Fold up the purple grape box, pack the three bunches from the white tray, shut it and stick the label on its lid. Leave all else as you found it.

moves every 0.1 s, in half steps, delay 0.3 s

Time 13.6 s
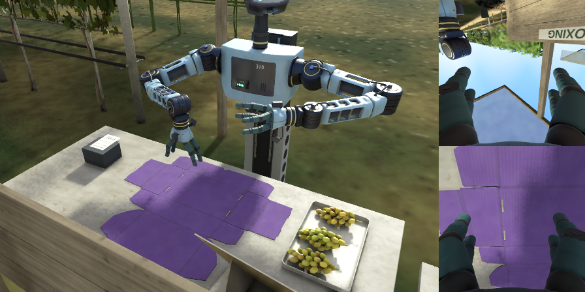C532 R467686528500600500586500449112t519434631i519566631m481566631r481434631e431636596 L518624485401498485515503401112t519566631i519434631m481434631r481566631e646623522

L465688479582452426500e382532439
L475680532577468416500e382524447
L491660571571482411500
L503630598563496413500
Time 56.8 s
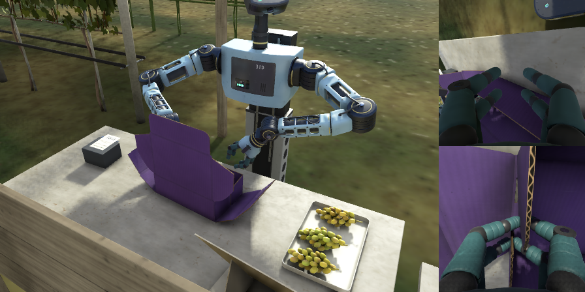C532 R453704526495600492586500449000t518506623i519519629m481506625r481493624e429638602 L520692529447579530563561451030t518523631i519477631m481477631r481523632e620630504

L610524404519502519500
L608528404520500526500
L595528405518500525500
L579526408516500523500
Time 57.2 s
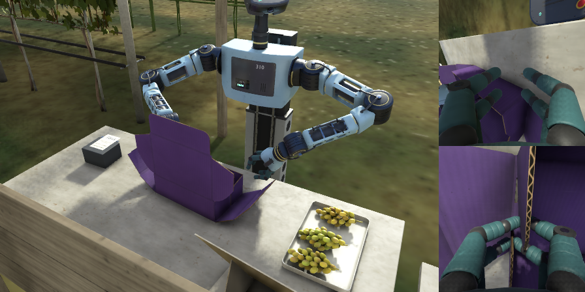C532 R453704526495600492586500449000t518506623i519519629m481506625r481493624e429638602 L538694513444574539560568458030t518523631i519477631m481477631r481523632e636628513

L543518407511500519500e472518478
L509512408507500515500e451522462
L473504408
L449500410502500502500
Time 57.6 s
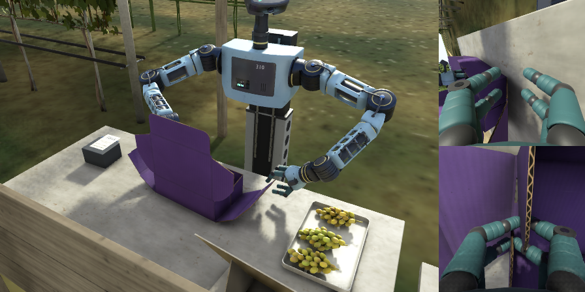C532 R453704526495600492586500448000t518506623i519519629m481506625r481493624e429638602 L554698497435560546550580466030t518523631i519477631m481477631r481523632e641629517

L434498413
L432496419
L448496444
L470498470
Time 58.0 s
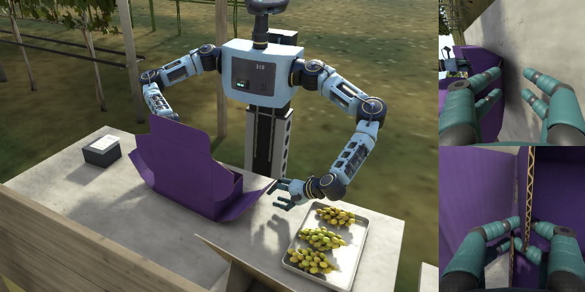C532 R453704526495600492586500449000t518506623i519519629m481506625r481493624e429638602 L550699482432555548545583468030t518523631i519477631m481477631r481523632e631633510

hold
hold
hold
hold
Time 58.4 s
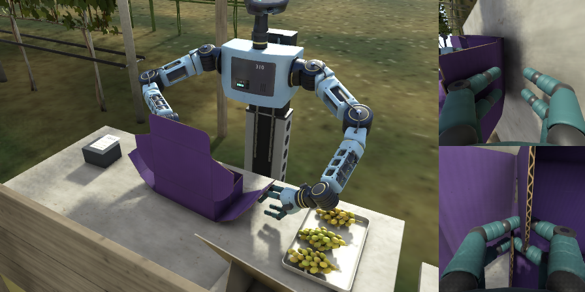C532 R453704526495600492586500449000t518506623i519519629m481506625r481493624e429638602 L543699472432555548545583468030t518523631i519477631m481477631r481523632e619637505

hold
hold
L498498504
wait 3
L487488509
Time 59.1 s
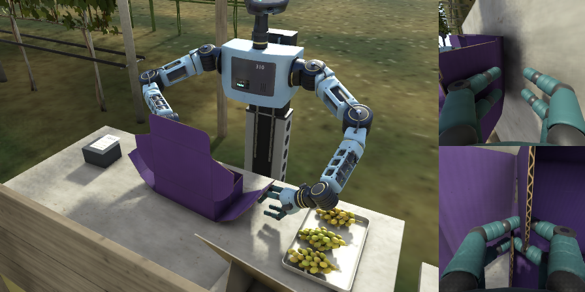C532 R453704526495600492586500449000t518506623i519519629m481506625r481493624e429638602 L542699472432556548546583468030t518523631i519477631m481477631r481523632e618637505

L475476516
L460464527
L451460534
L445462542
L441466544
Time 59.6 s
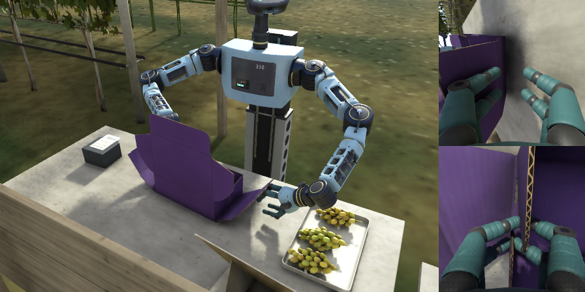C532 R453704526495600492586500449000t518506623i519519629m481506625r481493624e429638602 L541697473432556548546583468030t518523631i519477631m481477631r481523632e619636505

L441474544
L439482543e486494493
L436488545e481496491
L436492547e479496490
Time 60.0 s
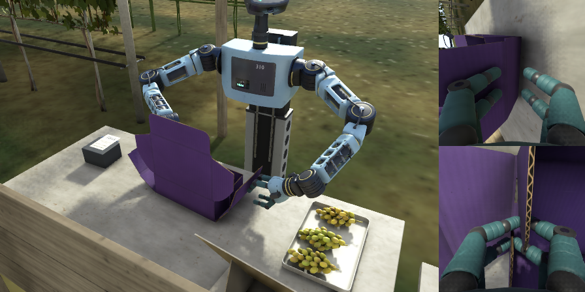C532 R453704526495600492586500449000t518506623i519519629m481506625r481493624e429638602 L532691479432556548546583468030t518523631i519477631m481477631r481523632e620634505

L443496542494500494500i500497501m500498501
L451500536489500487500
Rm500488494 L460504531482502475500i500496501m500497501
L462508529478502466500i500494501m500494502
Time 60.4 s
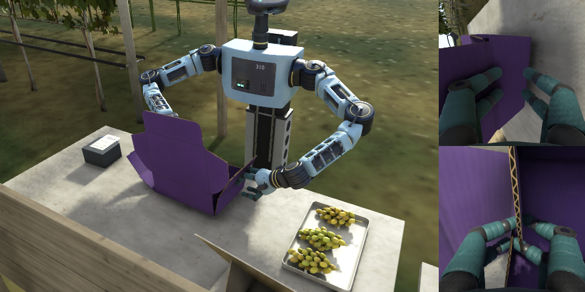C532 R453704526495600492586500448000t517506623i519519629m481506624r481492625e429638602 L524689485432556548546583468028t518523631i519479631m481478631r481523632e618633503

L464508525473502460500m500492502
L468510522469500456500i500490503m500490503
L472510520466500449500i500489503m500488503e439444479
L475512518464502443500i500487503m500486503e419438478
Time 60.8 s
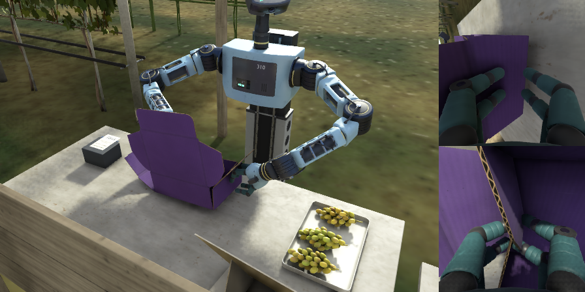C532 R453704526495600492586500449000t517505624i519519628m481504624r481491625e429638602 L517689490438566543554575462025t518523631i519482629m481483629r481523632e615630502

L475516516471504438500i500486504m500484504
L477524516481504434500i500484504m500482504
L481534517495506431500i500485503m500483503
L484544523505508430500m500485502
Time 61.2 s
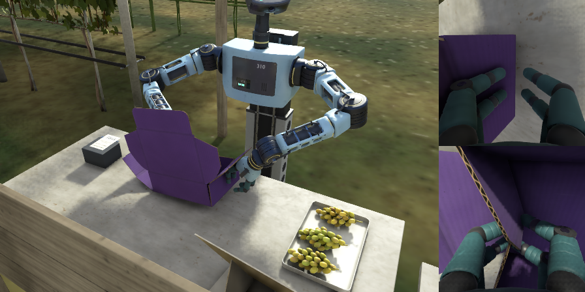C532 R453704527496600493586500449000t517504624i519518628m481504624r481490626e429637602 L515690492457585530570552451023t518523631i519484629m481485629r481523632e608622499

L490558529517512433500
L493568538525514434500i500494500
L497564538524512446500i500497500m500493500
L499546534521510461500i500504499m500493499
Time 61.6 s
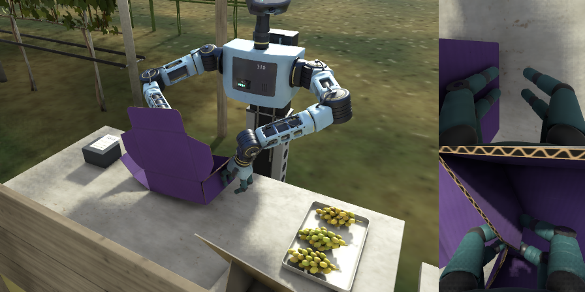C532 R452703527496600493586500449000t517503625i519517627m481503623r481488627e428638602 L515693492485595528581528449034t518523631i519473632m481474632r481523632e592619497

L500528528i500505499m500493499
Li500506499m500493499
Li500505499m500493499
L495500512498506494500i500505499m500492499
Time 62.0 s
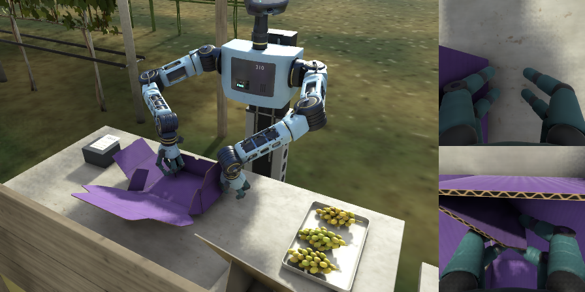C532 R452705527496600494587500450000t515502625i519516627m481502623r481493625e428638602 L516703496512589543585513449038t518523631i519469633m481474633r481523632e576627500

L493500510498506496500i500503500m500492499
L493500510i500501500m500491499
Li500508501m500510500
Li500517495m500511500
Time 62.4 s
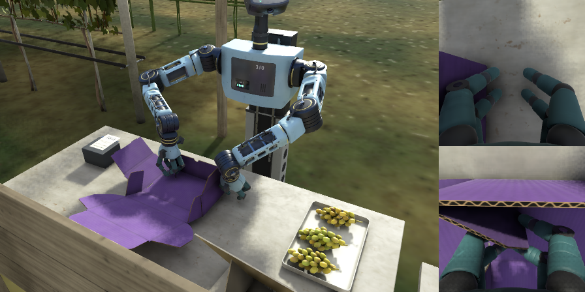C532 R452705527496600494587501450000t515502625i519516628m481502623r481492626e429638602 L517705498516588545585511449032t518523631i519475631m481477632r481523632e574628501

hold
Li500516494m500504500
Li500515492m500503499
Li500515492m500503500
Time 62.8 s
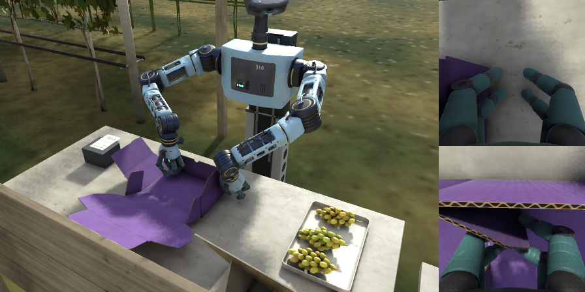C532 R452705527496600494587501450000t515502625i519516628m481502623r481492626e429638602 L516705498516588545585511449023t518523631i519484631m481486631r481523632e573628501

Li500514491m500504500
Li500509492m500504499
Li500505494m500504499
Li500503495m500504499
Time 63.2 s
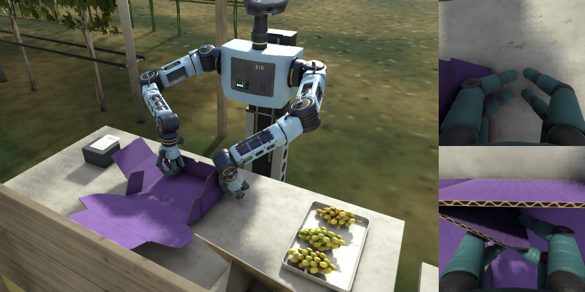C532 R452705527496600493587501450000t515502625i519516628m481502623r481492626e429638602 L516705498517588545585510448004t518523631i519503622m481494630r481523632e573628501

Li500502495m500505499
Lm500505499
Lm500505499
Lm500504499
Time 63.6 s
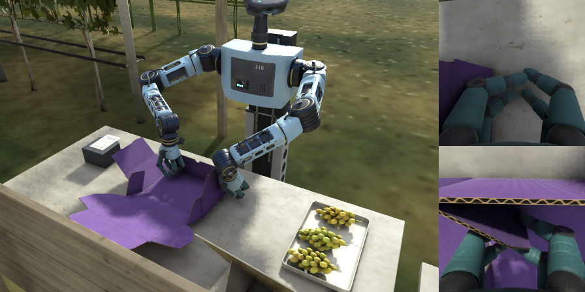C532 R452705527496600493586500450000t515503625i519517628m481502623r481492626e429638601 L516705499518588544584510447000t518523631i519512614m481500629r481523632e572628501

Li500500499
L502502500504500506500
L504504500509500513500e512502499
L504508500509500511500i500500501
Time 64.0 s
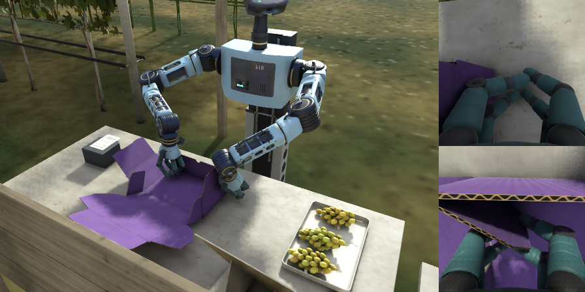C532 R452705526496600493586500449000t515503625i519517628m481502623r481492626e429638601 L516705499518588544584510447000t518523631i519513611m481506628r481523632e572628501

L504512502510500505500i500499502
L502516504508500499500
L502518504510500495500i500499503
L502516504511500493500i500498502
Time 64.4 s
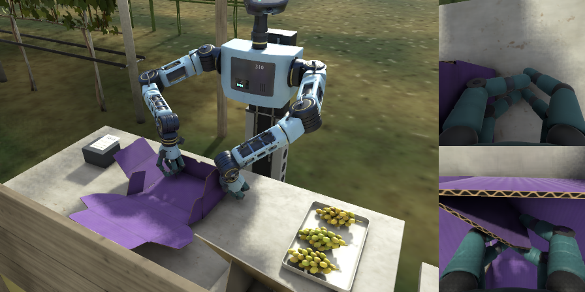C532 R452705526496600493586500449000t515504625i519518628m481502623r481492626e429638601 L516705499514587548584516447000t518523631i519514610m481507627r481523632e574628501

L502518506509502493500r500501500
L502520506508502495500i500499499r500501500
L501522508508500495500
hold
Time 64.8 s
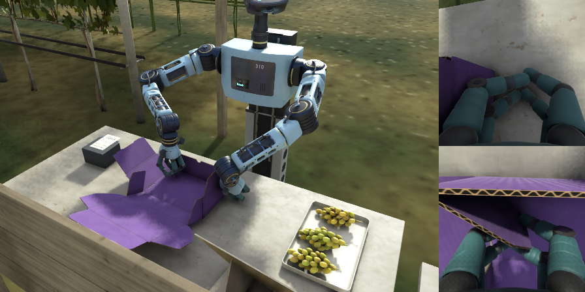C532 R453705526496600493586500449000t515504625i519518628m481502623r481492626e429638601 L516707499515584552584517448000t518523631i519513612m481507627r481522631e571631502

Li500500498
hold
Li500500499r500501502
Lm500501499
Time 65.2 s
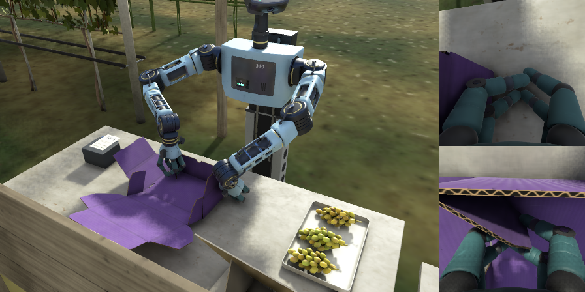C532 R453705527496600493586500449000t515504625i519518628m481502623r481492626e429638601 L516708499518582555585515449000t518523631i519513611m481506628r481520628e567633504

Li500500502
L502512506i500499503
L504504504i500499505
L506496500502500500500
L508488499500500500500
L517474487490500501500i500499499r500502502
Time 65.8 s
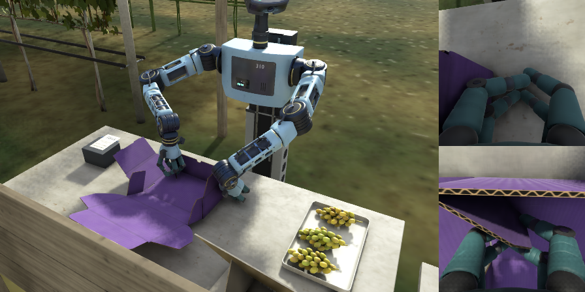C532 R453705527496600493586500449000t515504625i519518628m481502623r481492626e429638601 L516708499519582555585515449000t518523631i519514611m481506627r481520627e567633504

L530454470476498502500i500499497
L542438453461498507500i500500497
R502502502 L547428441455496511500e588416471
R494502502 L545418433456496519500i500501499
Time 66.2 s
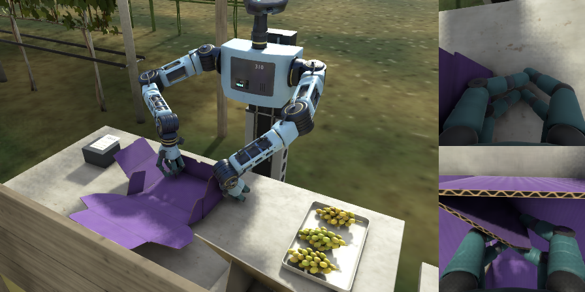C532 R452705526496600493586500449000t515504624i519518628m481502623r481492626e429638601 L517707498519582554585514449000t518523631i519513614m481506627r481522630e569632503

R484502499500504502500 L542406427460496525500
R472502498 L526398428462498527500
R464504497 L497396432462500527500
R458504501500504500500 L462402443462500523500e514452505
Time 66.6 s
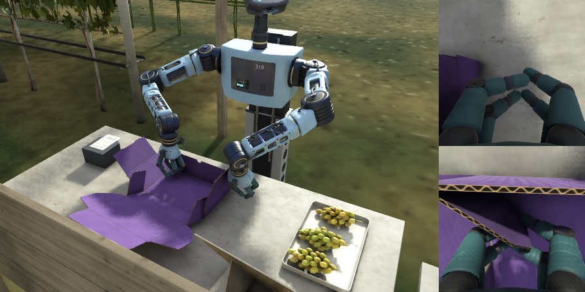C532 R452705526496600493586500449000t515504624i519518628m481502623r481492626e429638602 L524696488513593533585507448000t518523631i519513611m481507627r481522630e584619498

R456504505 L431412457464500519500e477454506
R455504511 L408432471467500514500
R457504513 L395460482471500510500m500503499
R461504515500502502500 L388488492477500506500m500504499
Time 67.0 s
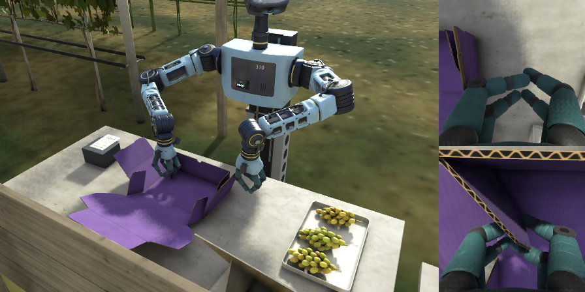C532 R447705526496600494585500448000t516505624i519518628m481502623r481492626e428638602 L524679476497599512584509447000t518523631i519513611m481507627r481522630e596609498

R469504516 L388514497482498503500m500505498
R477502512500502502500 L388530501484498501500m500504499
L387540505486498499500m500503499
L407536505488500499500m500503499e397528532
